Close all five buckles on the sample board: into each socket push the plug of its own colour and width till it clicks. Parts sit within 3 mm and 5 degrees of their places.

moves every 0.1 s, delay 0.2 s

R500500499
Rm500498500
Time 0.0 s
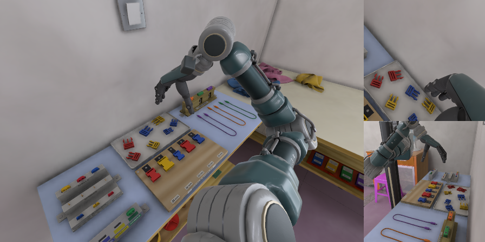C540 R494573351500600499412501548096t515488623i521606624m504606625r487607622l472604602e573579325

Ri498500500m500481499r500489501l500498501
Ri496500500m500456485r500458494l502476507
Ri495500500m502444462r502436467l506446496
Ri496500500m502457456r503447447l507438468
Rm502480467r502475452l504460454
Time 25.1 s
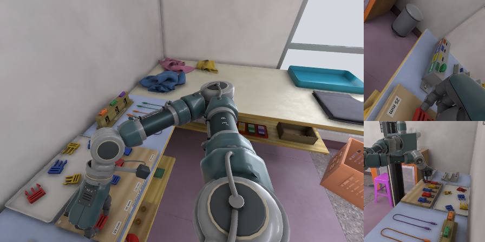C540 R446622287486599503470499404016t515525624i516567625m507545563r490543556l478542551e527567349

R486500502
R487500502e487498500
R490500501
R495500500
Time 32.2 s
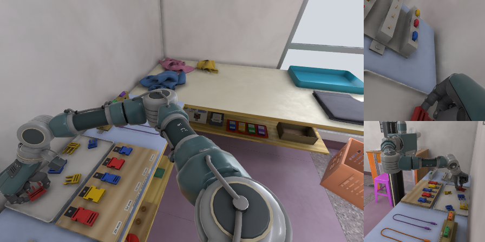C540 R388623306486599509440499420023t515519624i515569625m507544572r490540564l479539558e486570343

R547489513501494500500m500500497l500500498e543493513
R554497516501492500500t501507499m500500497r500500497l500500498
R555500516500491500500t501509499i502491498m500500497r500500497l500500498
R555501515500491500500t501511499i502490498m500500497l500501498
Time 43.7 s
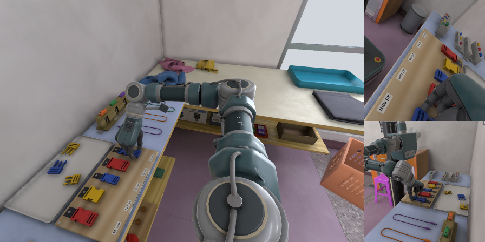C541 R457623344498600499469499405017t515525624i515567625m506545562r490543556l478542551e539564347

R493500501
hold
hold
R499499499t500511498i502488497
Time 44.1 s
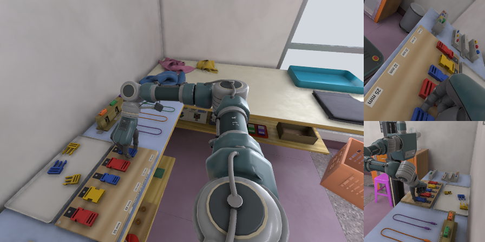C541 R453623345499600499469499405017t516525624i515567625m506545562r490543556l478542551e535565348

R498498500t500504499i501496499
Rt500499500i500501500
R499496499t500499500
R500491499501500500500t499498500i499502500
R503486500t500498500i500502500
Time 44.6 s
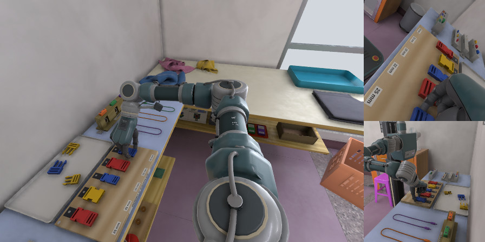C541 R453623346499600499469499405018t517524624i516568625m506545562r490543556l478542551e534565348

R514488504502500499500t500497500i500505500m500499502r500499501l500499501
R525494507502501499500t499498500m500499506r500499502
R526503508502501499500r500498506l500499504
R518508507502500500500m500500506r500499504l501497505
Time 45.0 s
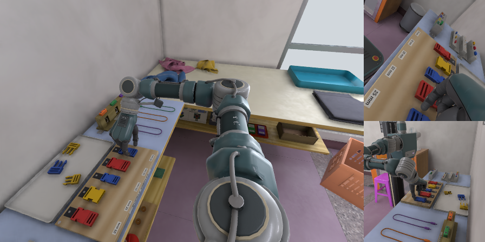C541 R454619346499600501469500405022t516521624i515571625m506545563r490543556l478542551e536564347

R507510504m500500506r500498507l501498506
R499509502501500499500m500500505r500499505l500500503
R491506501501500499500m500500504l500501503
R486503502r500500502l500500502
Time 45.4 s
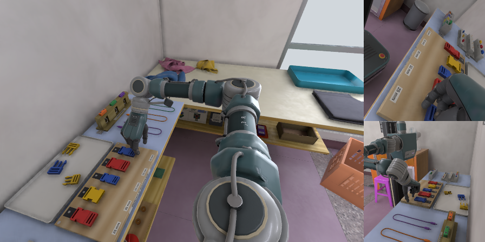C541 R461621350499600503468503405024t515520624i515574625m506544570r490541561l479539556e542563346

R483501504l501500502
R482501504
R484501504i498501500
R487501503
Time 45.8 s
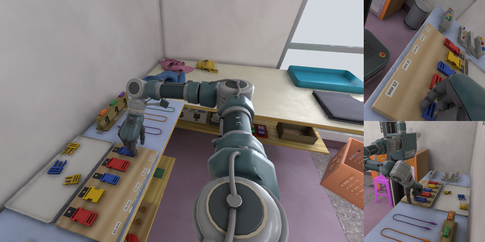C540 R458623351501600503469503405024t515520624i518573625m506544574r490540566l478539559e537564348

Ri495501500
Ri493501500
hold
R496500500t500495500i491506499
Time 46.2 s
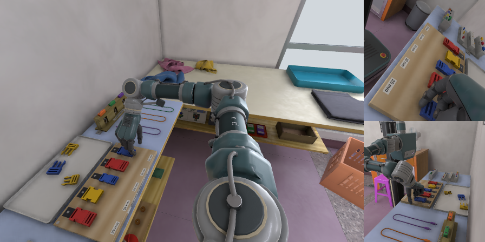C540 R455623352502600503470503405024t515520624i521574626m506544574r490540566l479540559e533565348

R506498498i490507499
R509491496501504502500i490508499
R503479497501505502500i491508499
R485476498501513503500i494507499
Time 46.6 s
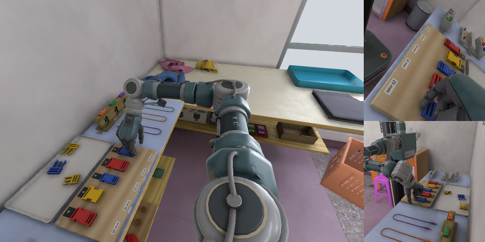C540 R457623351501600503470504405027t515517624i517574625m506544574r490540566l479540559e536565348

R465484500501524505500i497503500
R452495501502533506500i501497500
R447499502503537506500i502496500e490499503
R446500501503537506500i502496500
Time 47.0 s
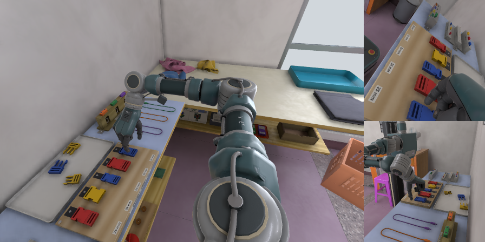C541 R453616351498600505454503411034t515515624i513583625m506544574r490540566l479540559e538563347

R446500501504537506500
R446501501505537505500
R445500501506537505500
R445500501506537504500
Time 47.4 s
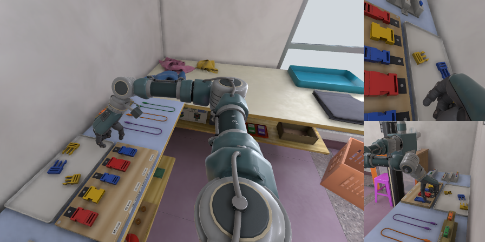C541 R432616352496599511417502444032t515515624i515579625m506544574r490540566l479540559e532563348

R444500501507537504500
R449500501507534503500
R458499500506528502500
R474499500504519501500e467499496
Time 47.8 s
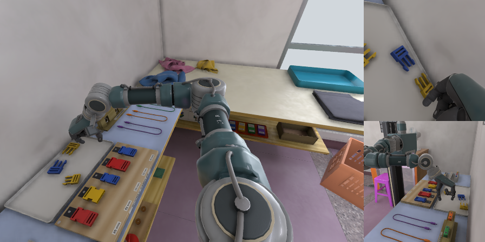C541 R410617354499598520400501491031t515515624i515579625m506544574r490540566l479540559e517564350

R488499500
hold
hold
hold
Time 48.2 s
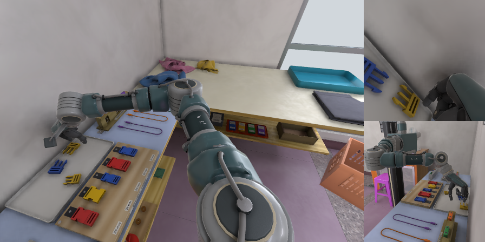C541 R398617354504597525402499519031t515515624i515579625m506544574r490540566l479540559e503564348

R500509497
R499517497501499500500
R499520497
R500515498
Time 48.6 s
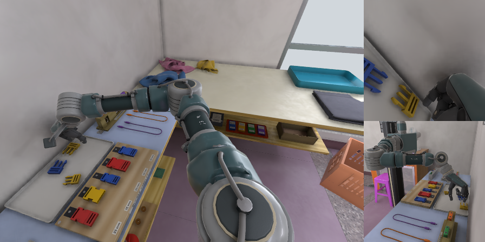C541 R398618354504597525402499519031t515515624i515579625m506544574r490540566l479540559e503565348

R504508497
R508503496
R512502496
R513502496i501499500
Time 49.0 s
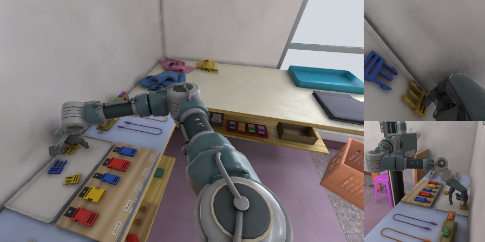C541 R398624354503596526402499518032t515515624i514579625m506544574r490540566l479540559e503567348

R512502496
R512502496
R512502496i501498501
R512502496
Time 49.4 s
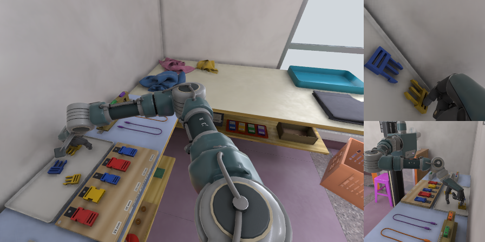C540 R402624353503596526402498518032t515515624i514580625m506544574r490540566l479540559e507568349

hold
R504502498i502497500
hold
hold
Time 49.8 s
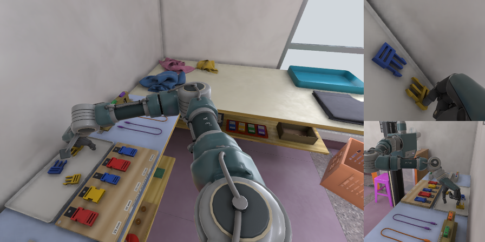C540 R406624352503596526402498518032t515515624i515580626m506544574r490540566l479540559e510567349

Ri501498500
hold
hold
hold
hold
Ri500499500
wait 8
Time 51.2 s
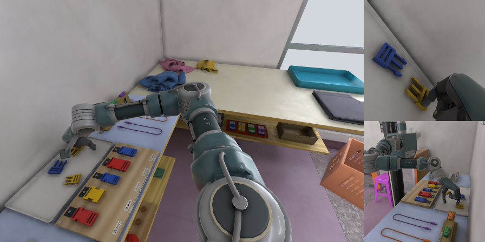C540 R406624352503596526402498518031t515515624i515578625m506544574r490540566l479540559e510567349

Ri500499499
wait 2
R499495499
R496489500i500500501
R487488502
R479493503500499500500
R475499504e477497497
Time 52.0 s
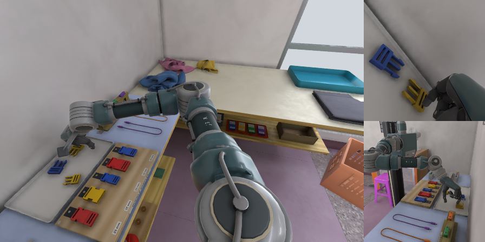C541 R405622352504596526402499518031t515515624i515578625m506544574r490540566l479540559e509567349

R477501504e477500496
R485506503e486501497
R493511501e493504498
R499514500e498506499
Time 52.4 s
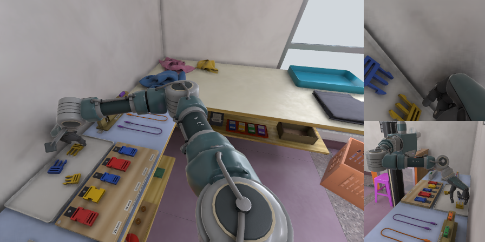C541 R396621354504597526401499517031t515515624i515578625m506544574r490540566l479540559e501566348

R500513499
R500508498
hold
hold
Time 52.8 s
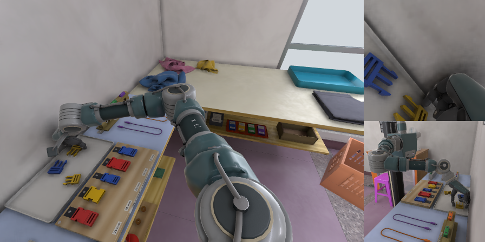C541 R394626354503597526401499517032t515514624i515578625m506544574r490540566l479540559e499568347

hold
Rt501505500i500495500
R501502500
Ri500495500
R501501500t501505500i500495500
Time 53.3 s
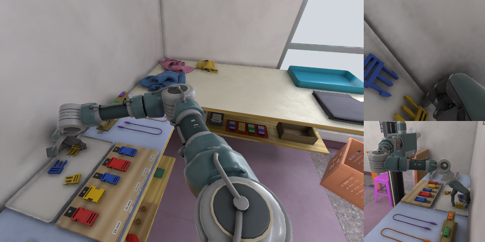C540 R394626354504597526401499517031t514515624i515576626m506544574r490540566l479540559e499568348

Rt501505500i500495500
Ri500494500
Rt501505500i500494500
R501500498t501504500i500496499
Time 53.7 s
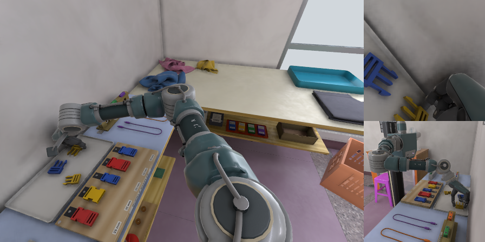C540 R394626355504597526401499517025t514517624i515571626m506544574r490540566l479540559e499568348

R502495498t501510499i501491498m500500498r500500498l500500498
R504487496t502516497i502485496m500500497r500500497
R509475491500502500500t502514497i502487496l501500497
R516469484500507500500t501508499i501492498m500500497r500500497
R527477473500519500500t501506499i501494498m500500497r500500497l501500498
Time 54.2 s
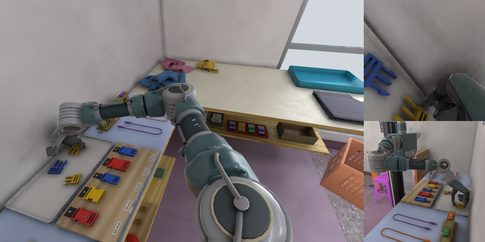C541 R395625354503597526401499517023t514519625i515569626m506544573r490540564l479540558e500567347

R536490464500530500500t501508499i501492499m500500497l500500498
R541499459500536500500t501510498i501491498m500500497r500500497l500500498e496501499
R542500460500538500500t500512498i501489498m500500497l500500498e489499498
R542500459500538499500t501514498i502487497m500500497r500501497l500501498
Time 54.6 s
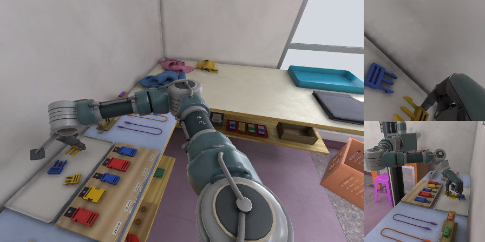C541 R405616345509597524408499539023t515518624i515569625m506544569r490540561l479540555e503565348

R542500459500538499500t501515497i502485496m500500497l500501498
R542500458500538499500m500500497l500501498e473498493
R543501458499538499500t501515497m500501498r499501498e471479492
R542501458499538499500m500501498l500501499
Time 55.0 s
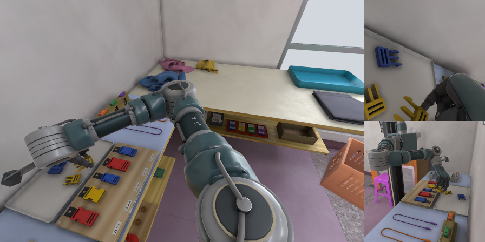C540 R422616329519597517439498579023t514519624i515569625m507544565r490541558l479540553e497566347

R543501459499538499500
R544500460500538499500i502485496r500502499e474456486
R542501462500536498500e478465486
R531510472500527498500e483479489
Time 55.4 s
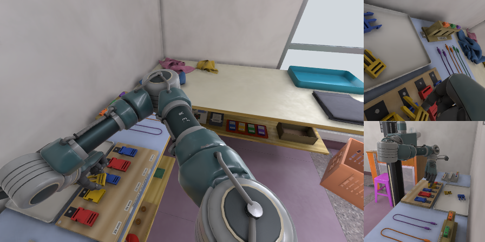C540 R439616312524597504486499599023t514519624i515569625m507545563r490541556l478542551e486554344

R518518483499517498500e487491491
R508515492499508499500e494497497
hold
Rt500510499i501490498
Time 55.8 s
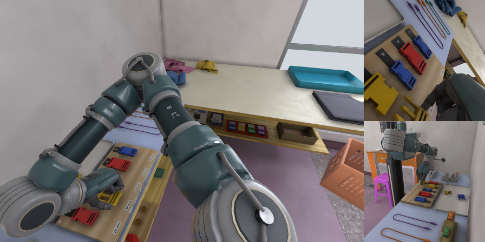C540 R451619301525597496524498597023t514519624i515569625m507545562r490543556l478542551e479544340

Rt500506499i501494498
Rm500500501r500500501
Ri501494499
R500501499
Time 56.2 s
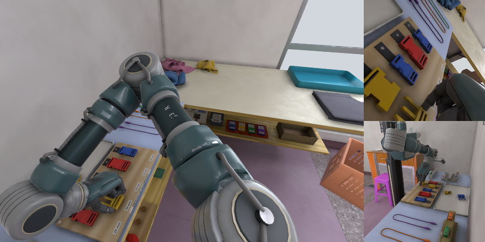C540 R452621301525597494526499596024t514519624i515569625m507545562r490543556l478542551e478544339

R498504501500499500500e500499500
R496506503e498495497
R493504503500499500500e496492495
R490501502e495492495
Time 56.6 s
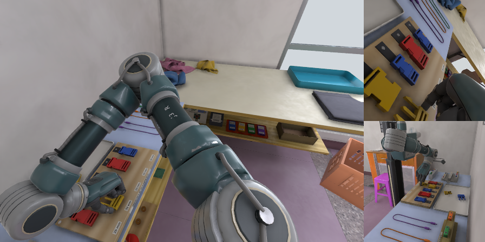C540 R452622301525597494526499597024t514519624i515570625m507545563r490543557l478542551e478545339

R486501503t502508499i502491498e493490493
R484501503t501507499i501493498e491487491
R483501503t502507499i501492498e491492492
R485501502t502509499i501491498e493498495
